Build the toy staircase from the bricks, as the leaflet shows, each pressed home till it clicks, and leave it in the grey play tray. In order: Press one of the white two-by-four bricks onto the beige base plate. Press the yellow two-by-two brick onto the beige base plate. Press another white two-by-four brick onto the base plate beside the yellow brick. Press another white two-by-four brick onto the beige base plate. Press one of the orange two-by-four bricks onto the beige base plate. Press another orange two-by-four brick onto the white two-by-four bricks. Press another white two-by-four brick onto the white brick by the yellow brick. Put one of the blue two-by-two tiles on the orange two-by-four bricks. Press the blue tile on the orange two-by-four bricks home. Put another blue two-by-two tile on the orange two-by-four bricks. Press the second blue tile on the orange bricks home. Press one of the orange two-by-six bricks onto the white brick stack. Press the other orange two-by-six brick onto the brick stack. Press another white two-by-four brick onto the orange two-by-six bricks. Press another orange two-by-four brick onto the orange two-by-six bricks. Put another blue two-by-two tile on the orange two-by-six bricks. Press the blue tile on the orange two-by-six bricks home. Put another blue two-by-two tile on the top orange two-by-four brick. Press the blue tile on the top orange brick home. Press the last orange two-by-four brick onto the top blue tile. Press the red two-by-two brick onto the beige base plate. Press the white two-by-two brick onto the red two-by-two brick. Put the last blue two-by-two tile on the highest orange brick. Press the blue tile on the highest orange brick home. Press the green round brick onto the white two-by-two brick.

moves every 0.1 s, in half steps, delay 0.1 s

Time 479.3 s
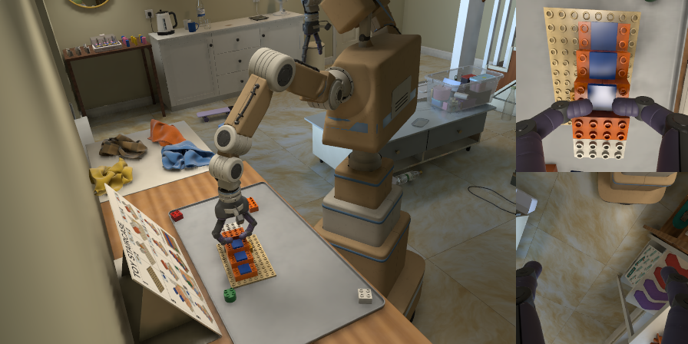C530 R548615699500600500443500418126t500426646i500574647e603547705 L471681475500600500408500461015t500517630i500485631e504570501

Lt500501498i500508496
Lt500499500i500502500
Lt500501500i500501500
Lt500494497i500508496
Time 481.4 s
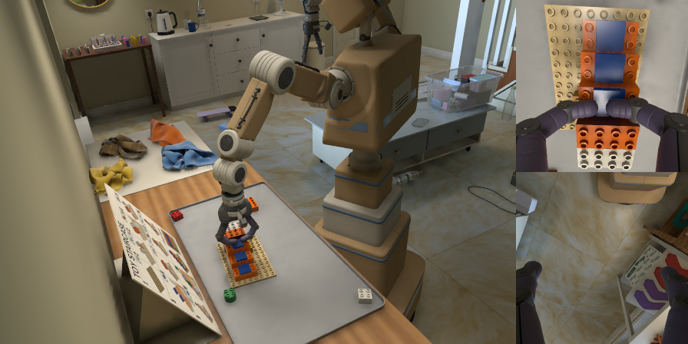C530 R548615699500600500443500418126t500426646i500574647e603547705 L472685475500600500408500461007t500512628i500489629e504572500

L504500502
L504492502
L504482502t500502503i500499502
L504476500
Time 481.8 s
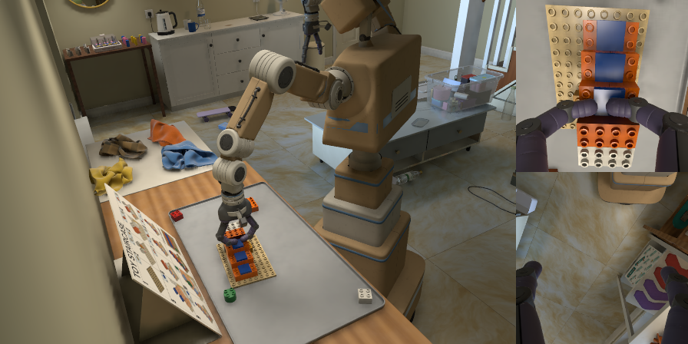C530 R548615698500600500443500418126t500426646i500574647e603547705 L472684475500600500408500461008t500512631i500488631e504571500

L504480502t500500499i500500499
L502488502
hold
hold
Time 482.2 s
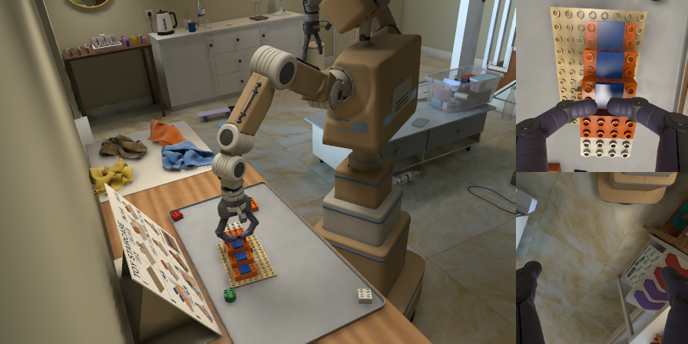C530 R548615699500600500443500418126t500426646i500574647e603547705 L472681475500600500408500461008t500513630i500488630e505569501

L501482510500498500500t500502500i500497501
L498470526500494500500t500514500i500486500
L489472563500486502500t500517500i500483500
L482480598500478500500
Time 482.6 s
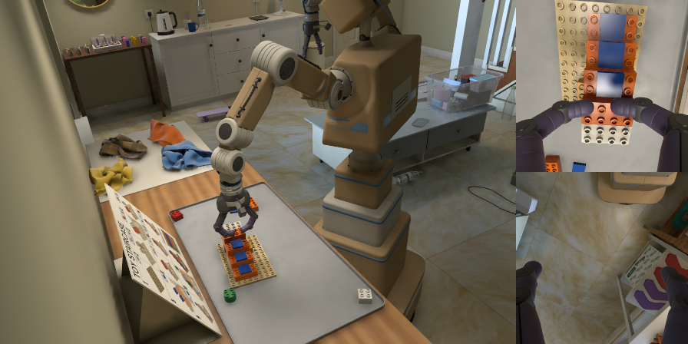C530 R548615699500600500443500418126t500426646i500574647e603547705 L471677482500600500410500456029t500524631i500478631e506565504

L478492618500472500500i500492500
L476506624500470500500
L478520622502472500500t500501500
L478528624502472500500
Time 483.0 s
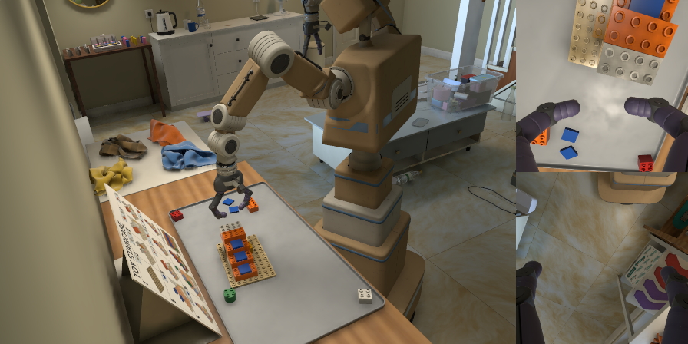C530 R548615699500600500443500418126t500426646i500574647e603547705 L466678504500600499420499440043t500530630i500470630e504563508

L478532622502472500500
L476534624502472500500e439538537
L478532618502472500500e436536549
L479528612500474502500
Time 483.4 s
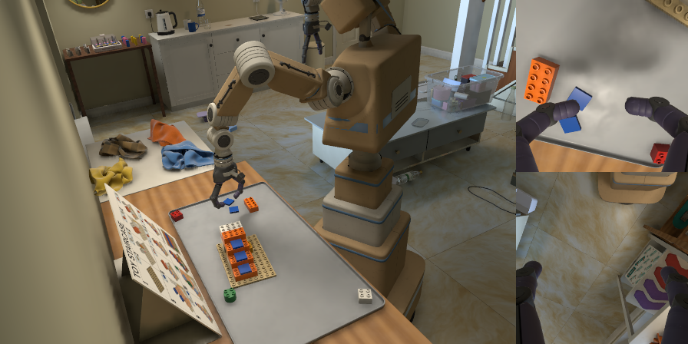C530 R548615699500600500443500418126t500426646i500574647e603548705 L461686530501600499434500425044t500531630i500470630e493570513

L480526600500478502500
L487524581502482502500
L492520553504488502500
L496516530502494502500
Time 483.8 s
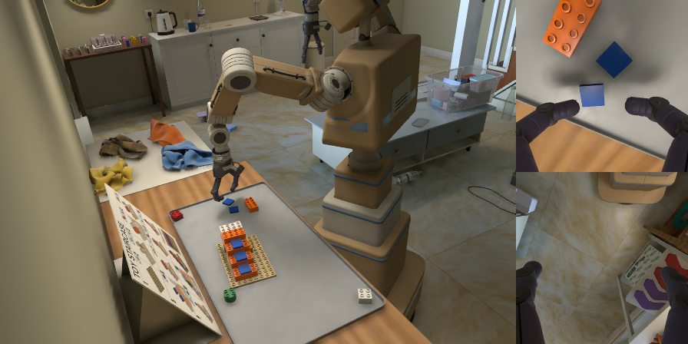C530 R548615699500600500443500418126t500426646i500574647e603547705 L457692550500600499446499416044t500531630i500470630e482576526

L499508512502498500500
hold
L502496502
hold
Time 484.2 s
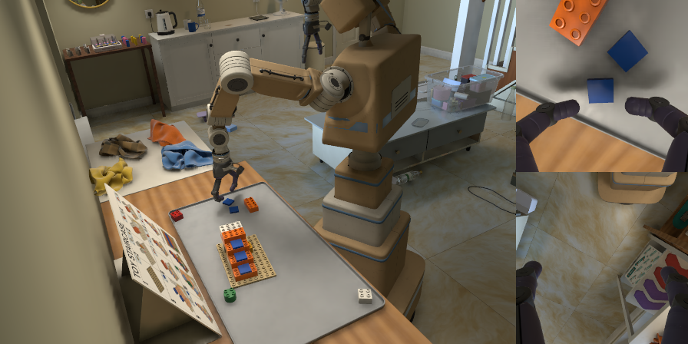C530 R548615699500600500443500418126t500426646i500574647e603547705 L456694552501600500448500415044t500531630i500470630e479578528

hold
hold
L502512498
L504526498
L504530498
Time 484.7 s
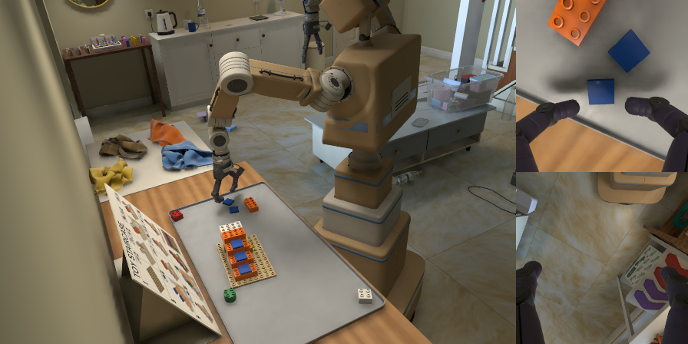C530 R548615699500600500443500418126t500426646i500574647e603547705 L456697552501600500448500415044t500531630i500470630e478580529

L502526500
L502520502
L502512500
hold
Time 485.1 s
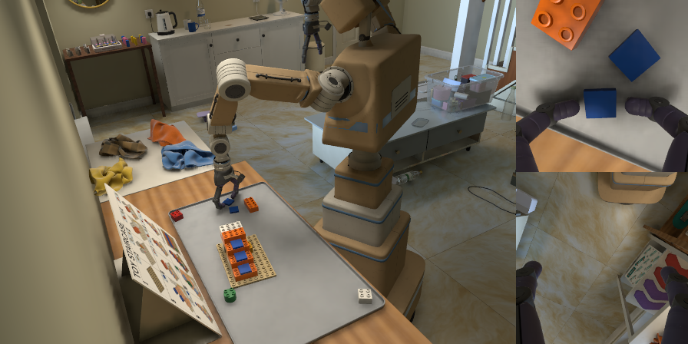C530 R548615699500600500443500418126t500426646i500574647e603547705 L456702552501600500448500415044t500531630i500470630e477584530

hold
hold
Lt500493501i500505501
Lt500487500i500512500
hold
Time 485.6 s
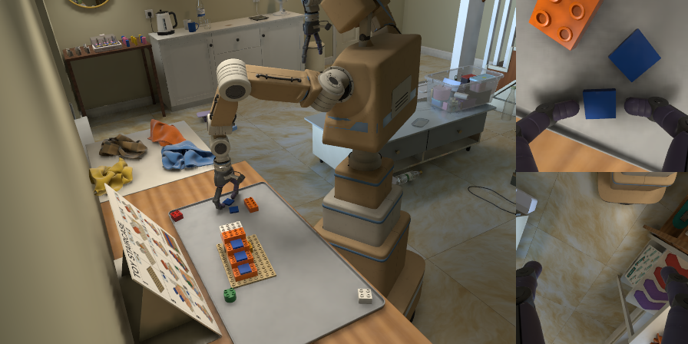C530 R548615699500600500443500418126t500426646i500574647e603547705 L456702552500600500448500415040t500528630i500471630e477584530

Lt500491500i500512500
Lt500499498i500507497
Lt500493495i500516491
L504498500t500488491i500523485
L504480498t500488493i500521488
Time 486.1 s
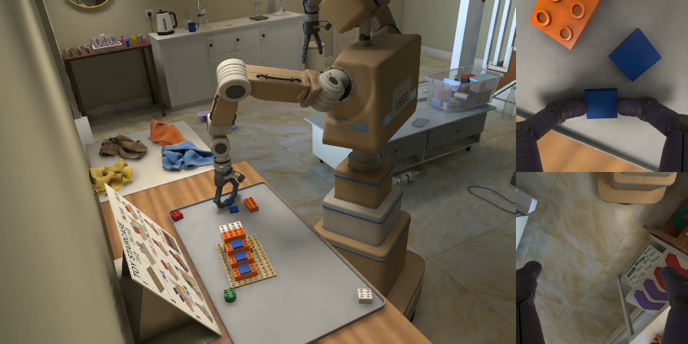C530 R548615699500600500443500418126t500426646i500574647e603547705 L456702552500600500448500415026t500521629i500479629e477584530

L505460494t500484492i500524487
L507438467500508502500
L513428437500518502500t500483491e546448450
L520436406500524500500e557452437
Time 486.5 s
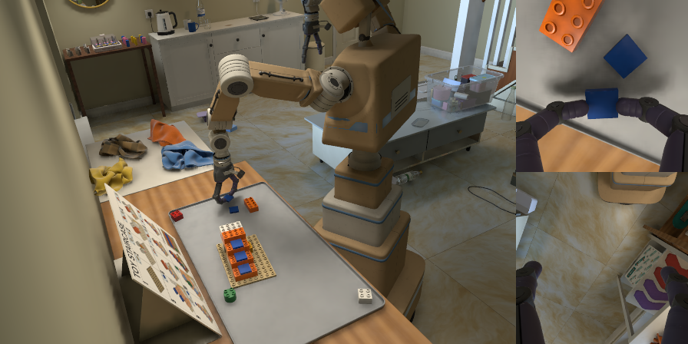C530 R548615699500600500443500418126t500426646i500574647e603547705 L457695549500600500446500416025t500521630i500479630e480579525

L523452388498528498500
L526458379498532498500
L526458377498532500500
L526460379498530500500
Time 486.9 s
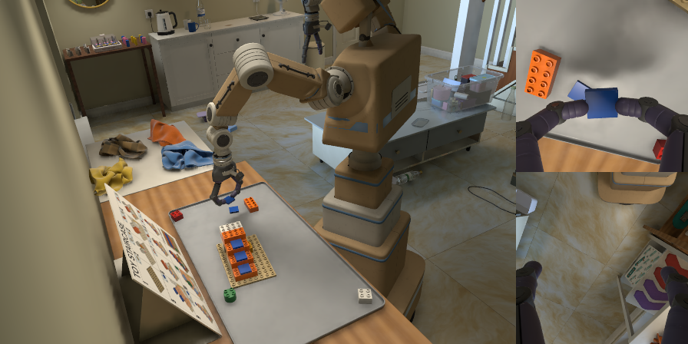C530 R548615699500600500443500418126t500426646i500574647e603547705 L461684527500600501430500429025t500521630i500479630e494570511

L524462382498530498500
L524470380498530498500e531482491
L523482386498530500500e519494490
L520494400498526500500e509506487
